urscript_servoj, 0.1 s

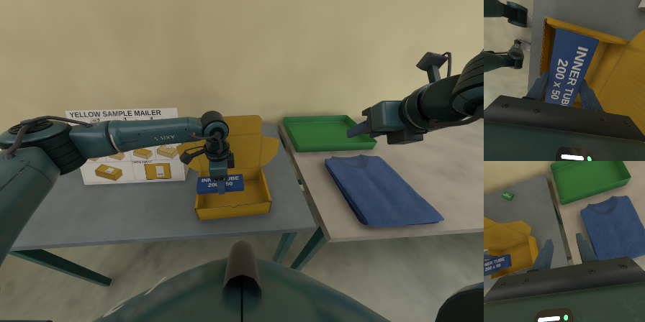R joints 139 75 -119 133 -105 73 -120, 441 -291 330, 66 -2 -75, -1 -100 1, 44. L joints 86 25 -93 96 -94 86 -13, 451 68 131, -1 0 -100, 99 11 -1, 57. Torso joints 410. Base. Head 0 43. Camera 112 0 544, 73 0 -68, 0 -100 0
servoj([2.4173, 1.3117, -2.0812, 2.3244, -1.8324, 1.2806, -2.0958]) # right
rq_move(153) # right
servoj([1.4997, 0.4425, -1.6265, 1.6804, -1.6363, 1.4974, -0.2204]) # left
rq_move(124) # left
set_torso([0.410])
set_base([0.000, 0.000, 0.0000])
set_head([0.0006, 0.7489])

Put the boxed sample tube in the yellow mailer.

servoj([2.4174, 1.3089, -2.0805, 2.3260, -1.8326, 1.2819, -2.0919]) # right
servoj([1.4944, 0.3297, -1.6209, 1.5852, -1.6342, 1.5022, -0.1900]) # left
rq_move(141) # left
